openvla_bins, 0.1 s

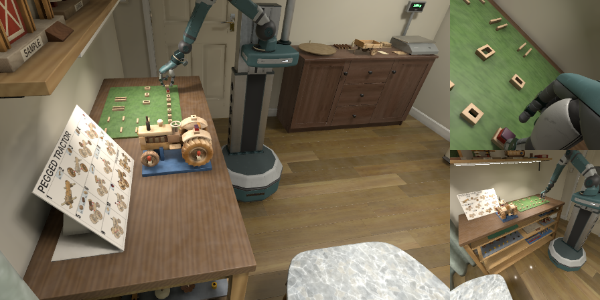R -335 -381 1598, -4 80 60, -98 8 -18, 16, tips 15 25 125, 15 68 126, 7 43 74. Base. Camera 1560, 4 -80 -59

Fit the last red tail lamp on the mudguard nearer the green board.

128 131 130 128 128 128 40 128 128 128 128 128 128 128 128 128 128 128 128
